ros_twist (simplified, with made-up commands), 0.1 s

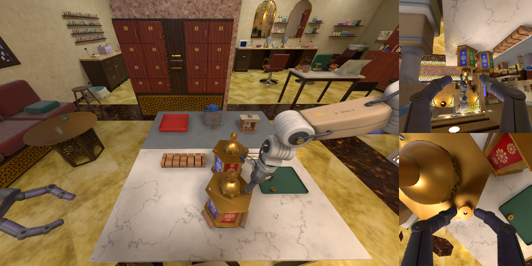R 348 -256 195, 6 9 -99, 63 -77 -3, 29, tips 0 -23 146, 0 23 146. L 303 327 320, 9 -82 -57, 99 11 0, 49, tips 0 33 146, 0 -32 147. Base. Camera 100 -12 702, 77 -12 -63, -15 -99 0

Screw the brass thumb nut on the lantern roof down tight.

right_twist: {linear: {x: 0.000, y: 0.000, z: 0.000}, angular: {x: 0.00, y: 0.00, z: 0.00}}
right_gripper: {position: 0.029}
right_thumb: {thumb_x: 0.000, thumb_y: 0.000, thumb_z: 0.000}
right_index: {index_x: 0.000, index_y: 0.000, index_z: 0.000}
left_twist: {linear: {x: 0.000, y: 0.000, z: 0.000}, angular: {x: 0.00, y: 0.00, z: 0.00}}
left_gripper: {position: 0.050}
left_thumb: {thumb_x: 0.000, thumb_y: 0.000, thumb_z: 0.000}
left_index: {index_x: 0.000, index_y: 0.000, index_z: 0.000}
cmd_vel: {linear: {x: 0.000, y: 0.000}, angular: {z: 0.00}}
